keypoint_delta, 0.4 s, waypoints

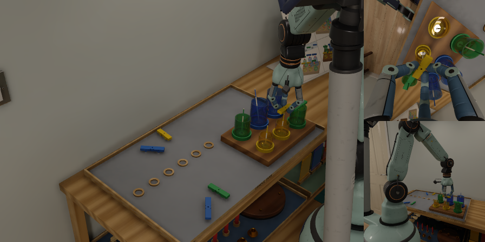R 311 802 1201, 0 100 1, -71 0 70, 15, tips 0 -21 146, 10 7 145, -11 7 146. Base. Camera 948, 0 58 81, 100 1 0

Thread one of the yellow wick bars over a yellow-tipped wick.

R500521501490499510510499488t500504499i498498499m501498498 B500500500
